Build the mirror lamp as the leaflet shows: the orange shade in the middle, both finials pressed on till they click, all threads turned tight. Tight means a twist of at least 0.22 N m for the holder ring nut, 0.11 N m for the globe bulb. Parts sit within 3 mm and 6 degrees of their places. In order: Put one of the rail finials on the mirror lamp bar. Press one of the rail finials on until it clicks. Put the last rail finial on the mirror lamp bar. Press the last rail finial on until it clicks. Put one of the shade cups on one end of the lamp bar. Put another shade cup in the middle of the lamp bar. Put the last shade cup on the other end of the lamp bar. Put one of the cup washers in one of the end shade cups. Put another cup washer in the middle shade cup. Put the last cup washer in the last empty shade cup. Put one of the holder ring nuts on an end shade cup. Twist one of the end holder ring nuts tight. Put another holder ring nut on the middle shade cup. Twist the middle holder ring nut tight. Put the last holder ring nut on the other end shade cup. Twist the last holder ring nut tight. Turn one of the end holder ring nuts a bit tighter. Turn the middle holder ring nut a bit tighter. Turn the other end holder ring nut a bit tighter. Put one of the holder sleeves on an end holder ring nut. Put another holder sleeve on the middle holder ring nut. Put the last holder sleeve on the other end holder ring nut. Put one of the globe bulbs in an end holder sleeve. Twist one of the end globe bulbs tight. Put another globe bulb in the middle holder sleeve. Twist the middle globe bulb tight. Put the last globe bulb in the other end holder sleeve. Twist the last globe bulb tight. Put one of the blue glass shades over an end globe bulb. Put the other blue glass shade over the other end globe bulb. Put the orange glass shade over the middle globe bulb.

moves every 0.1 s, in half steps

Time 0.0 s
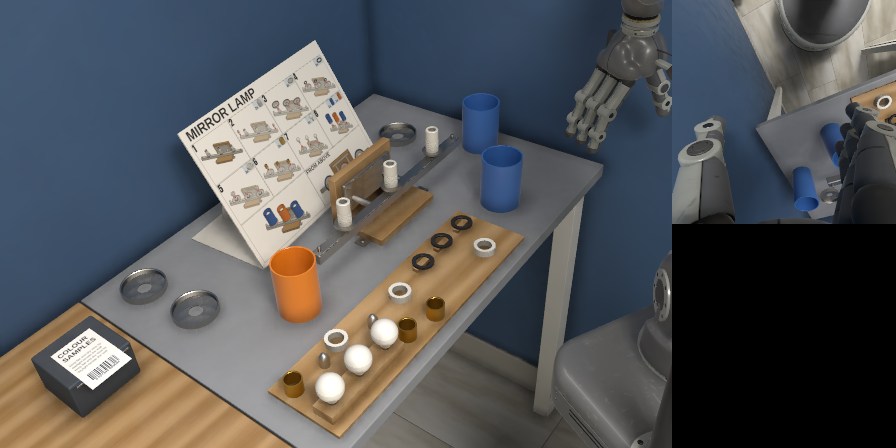C538 R617686547500600500409500459152t500408676i530590678m500590678r470590678e611585454

hold
R500496500
R500486500e500486500
R500472500e500468500
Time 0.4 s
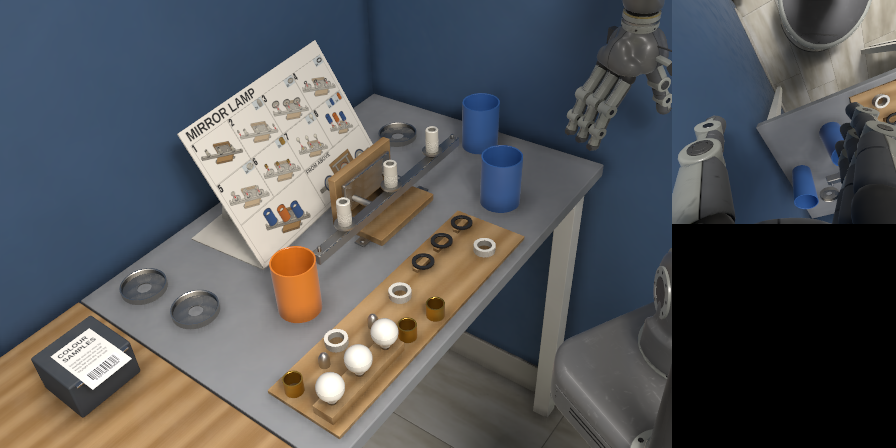C538 R617684547500600500409500460152t500408676i530590678m500590678r470590678e611584454

R500458500e500458500
R500450500e499458497
R500452500e499460497
R500458500e500460500
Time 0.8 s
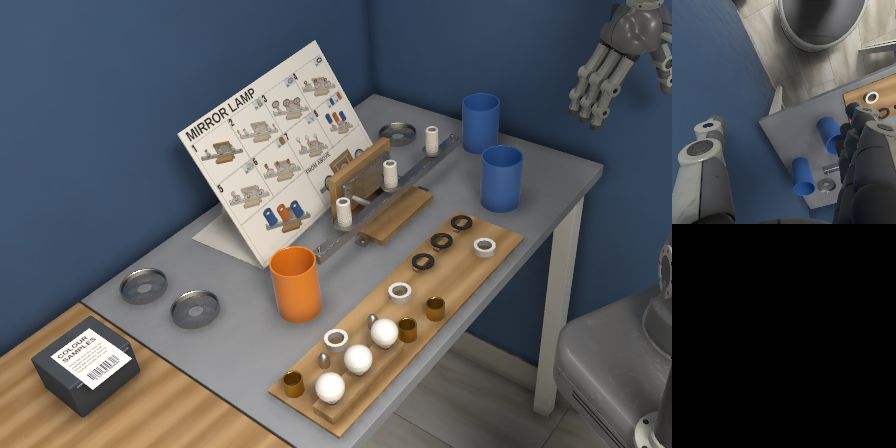C538 R617673547500600500409500460152t500408676i530590678m500590678r470590678e611574454

R500458500e500460500
R500460500e500460500
R500462500e500460500
R500462500e500460500
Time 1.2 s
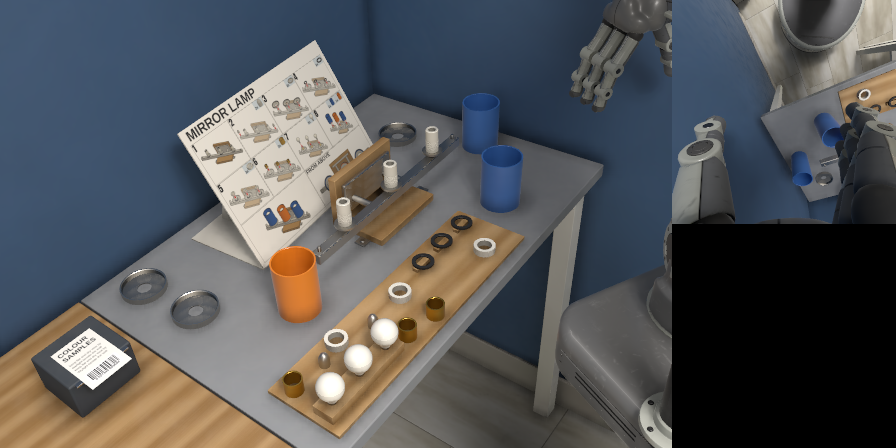C538 R617665547500600500409500459152t500408676i530590678m500590678r470590678e611565454

R500462500e500460500
R500462500e500460500
R500464500e502460501
R500472500e501462503
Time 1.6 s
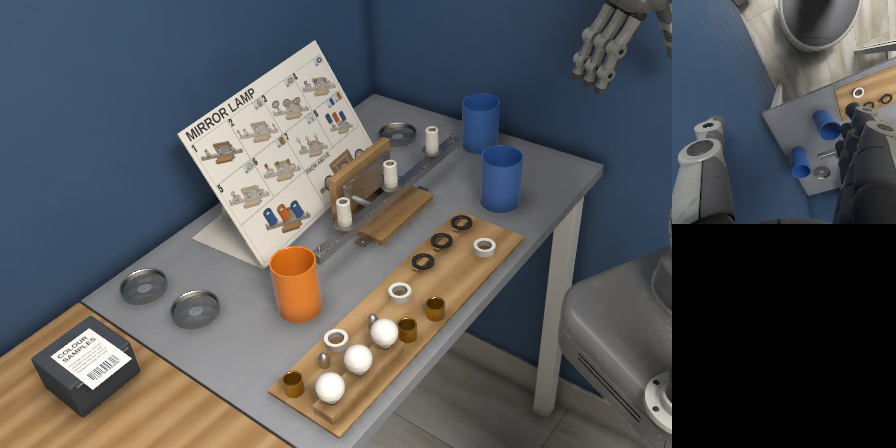C538 R617655548500600500409500459152t500408676i530590678m500590678r470590678e611556454

R500486500e501476503
Re499494502
hold
hold
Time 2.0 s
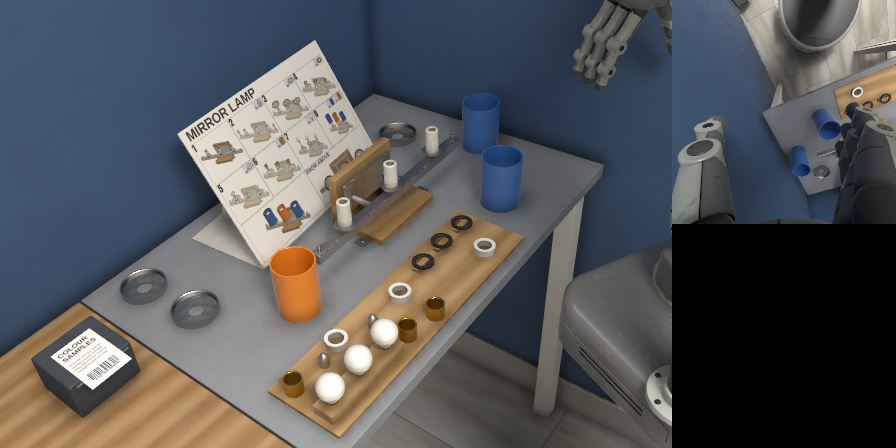C538 R617655548500600500409500460152t500408676i530590678m500590678r470590678e611553454

hold
R486500492
R468502487
R443504476500498500500
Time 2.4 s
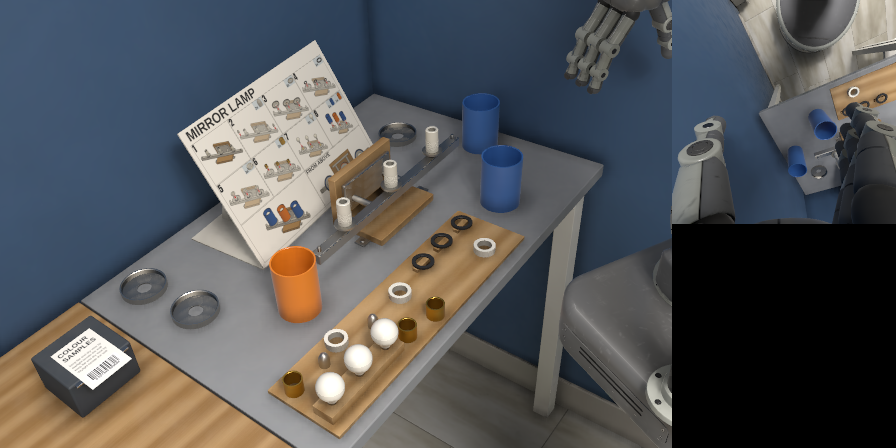C538 R612655545500600500409500459152t500408676i530590678m500590678r470590678e610553453

R422506467499496502500
R411508463499496502500
R409510462500496500500
R407508461500496500500
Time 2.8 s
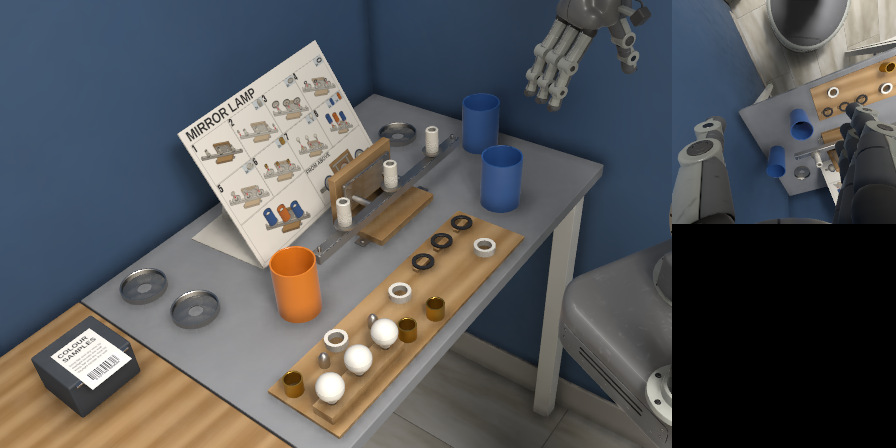C538 R592657537500600500410500456152t500408676i530590678m500590678r470590678e607551447

R407508461499496502500
R409508462
R409510462499496502500
R409508462
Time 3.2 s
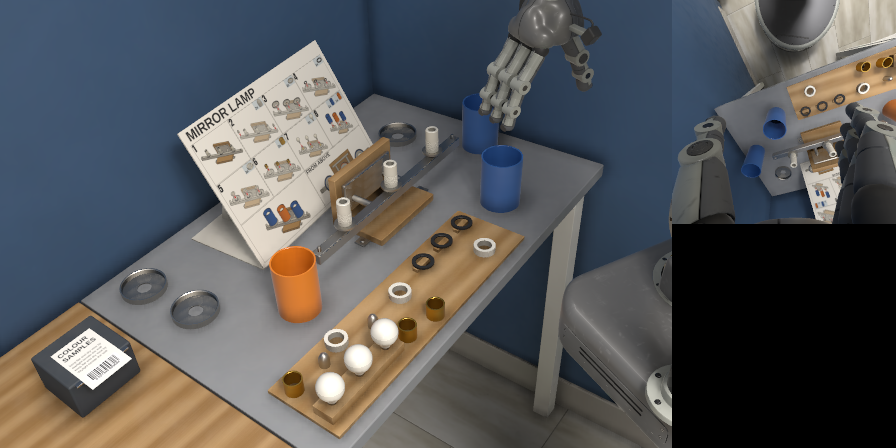C538 R572659528499600500411499454152t500408676i530590678m500590678r470590678e604551444

R410508460499496502500
R410508460499496502500
R409508462499496502500
R409508462499496502500
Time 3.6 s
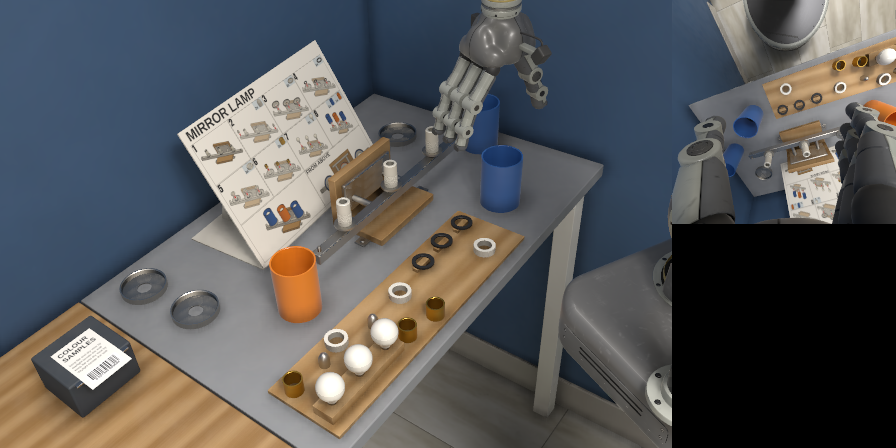C538 R551661520499600499412499452152t500408676i530590678m500590678r470590678e600551444

R414510465499496502500
R431510472
R450514479500498504500
R474524488
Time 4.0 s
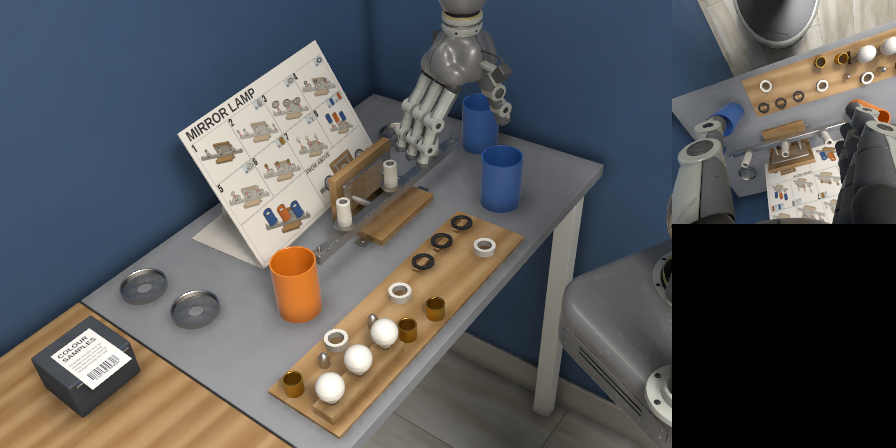C538 R537664514498600499413498450152t500408676i530590678m500590678r470590678e597552446

R493532496
R500526500
R500516500
R500506500
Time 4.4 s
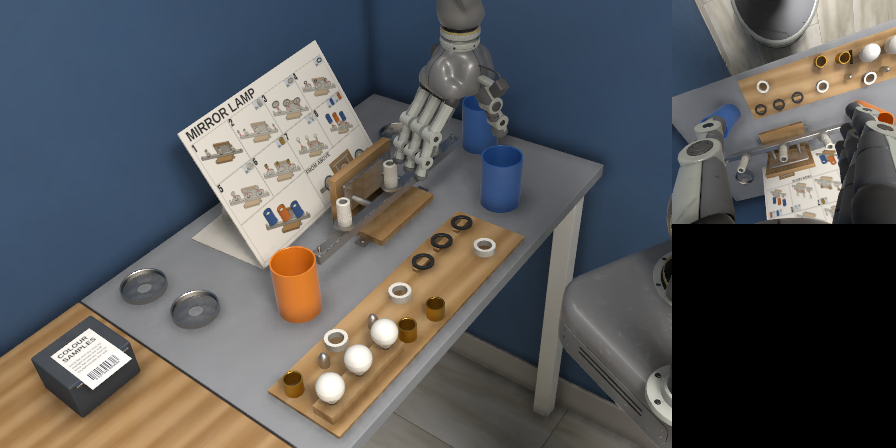C538 R537669514497600499413497450152t500408676i530590678m500590678r470590678e596553449

hold
hold
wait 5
R499504497t500507500i500493500m500493500r500493500
R494508494t500512500i500488500m500488500r500488500
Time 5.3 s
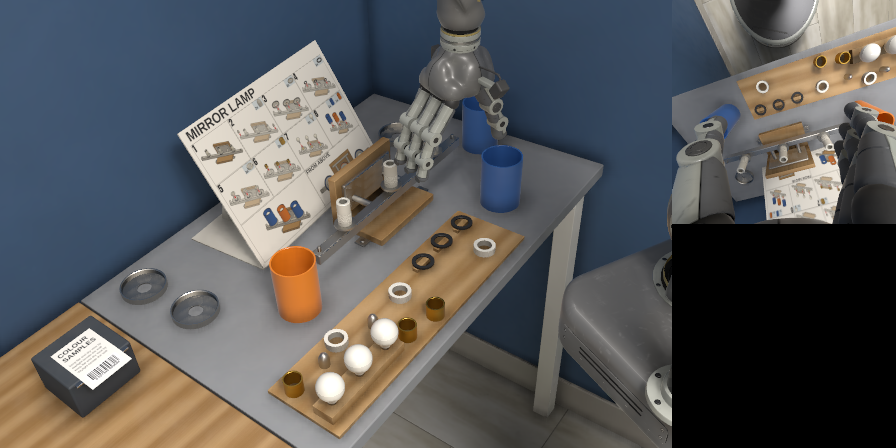C538 R537670513497600499413497450151t500412677i530586679m500586679r470586679e596553449

R488514489498502499500t500511500i500489500m500489500r500489500
R482520483500504500500t500509499i500490499m500490499r500490499
R476526478500506500500t500507499i500489499m500489499r500489499
R472532471499508502500t500507500i500489500m500489500r500489500
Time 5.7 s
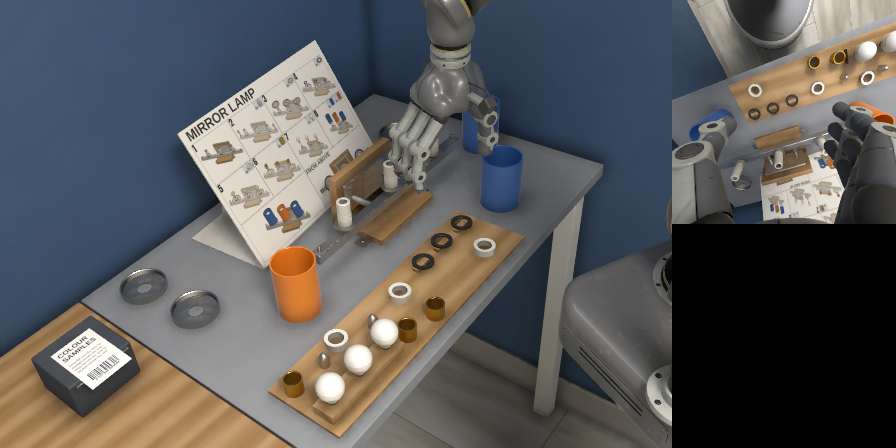C538 R532675509497600498412497454124t500423676i530570678m500570678r470570678e594553451

R471536470499508502500t500507500i500488500m500488500r500488500
R471534470500508500500t500507500i500488500m500488500r500488500
R471534470500506500500t500508499i500488500m500488500r500488500
R471536470500506500500t500509499i500488500m500488500r500488500
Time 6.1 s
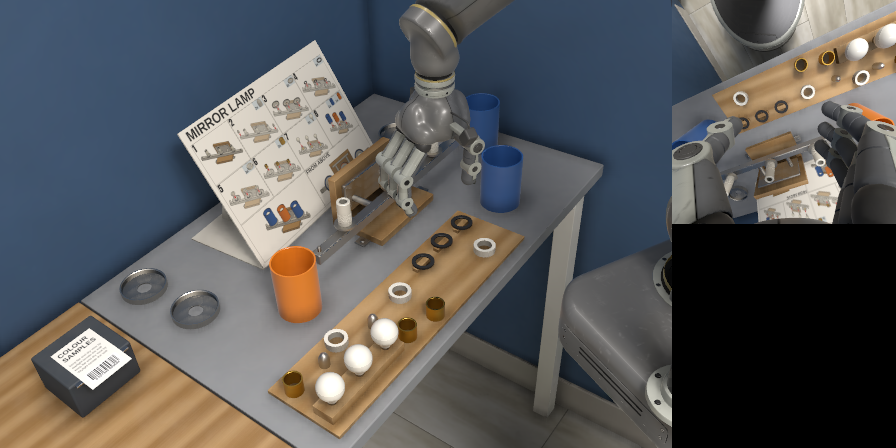C538 R525683502497600498409497459101t500432676i530556678m500556678r470556678e590555453

R468536471502508501500t500509499i500488500m500488500r500488500
R468536471501508503500t500510500i500488500m500488500r500488500
R471536470499508502500t500511500i500488500m500488500r500488500
R471536470500508500500t500511500i500488500m500488500r500488500
